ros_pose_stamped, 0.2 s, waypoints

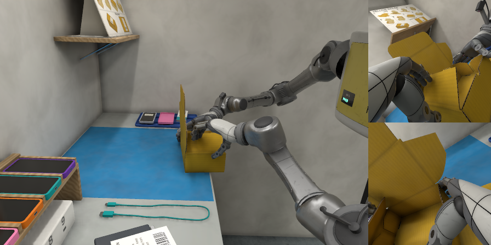R 558 -229 906, 4 92 -40, 97 -12 -19, 104, tips 6 -39 115, 24 142 113, 6 142 113, -12 143 109. L 547 -59 951, 41 -38 -83, -63 54 -56, 67, tips 12 -10 134, 24 -93 135, 6 -92 135, -12 -93 131. Base. Camera 633 731 1316, -1 -94 -34, -100 0 3
right_pose: {position: {x: 0.5576, y: -0.2288, z: 0.9064}, orientation: {x: -0.660, y: -0.513, z: -0.355, w: 0.419}}
right_gripper: {position: 0.1037}
right_thumb: {thumb_x: 0.0057, thumb_y: -0.0391, thumb_z: 0.1147}
right_index: {index_x: 0.0245, index_y: 0.1415, index_z: 0.1126}
right_middle: {middle_x: 0.0062, middle_y: 0.1424, middle_z: 0.1130}
right_ring: {ring_x: -0.0117, ring_y: 0.1425, ring_z: 0.1089}
left_pose: {position: {x: 0.5472, y: -0.0594, z: 0.9512}, orientation: {x: -0.396, y: 0.871, z: -0.268, w: 0.115}}
left_gripper: {position: 0.0670}
left_thumb: {thumb_x: 0.0119, thumb_y: -0.0096, thumb_z: 0.1338}
left_index: {index_x: 0.0242, index_y: -0.0930, index_z: 0.1355}
left_middle: {middle_x: 0.0063, middle_y: -0.0924, middle_z: 0.1351}
left_ring: {ring_x: -0.0115, ring_y: -0.0928, ring_z: 0.1313}
base: {forward: 0.0000, left: 0.0000, turn_left: 0.000}

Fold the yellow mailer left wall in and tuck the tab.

right_pose: {position: {x: 0.5581, y: -0.2289, z: 0.9060}, orientation: {x: -0.661, y: -0.511, z: -0.357, w: 0.418}}
right_thumb: {thumb_x: 0.0057, thumb_y: -0.0395, thumb_z: 0.1154}
right_index: {index_x: 0.0246, index_y: 0.1405, index_z: 0.1136}
right_middle: {middle_x: 0.0065, middle_y: 0.1419, middle_z: 0.1128}
right_ring: {ring_x: -0.0114, ring_y: 0.1416, ring_z: 0.1096}
left_pose: {position: {x: 0.5537, y: -0.0791, z: 0.9248}, orientation: {x: -0.153, y: 0.979, z: -0.137, w: 0.023}}
left_gripper: {position: 0.0667}
left_thumb: {thumb_x: 0.0121, thumb_y: -0.0100, thumb_z: 0.1338}
left_index: {index_x: 0.0253, index_y: -0.0910, index_z: 0.1355}
left_ring: {ring_x: -0.0113, ring_y: -0.0928, ring_z: 0.1314}
base: {forward: 0.0000, left: -0.0001, turn_left: -0.001}
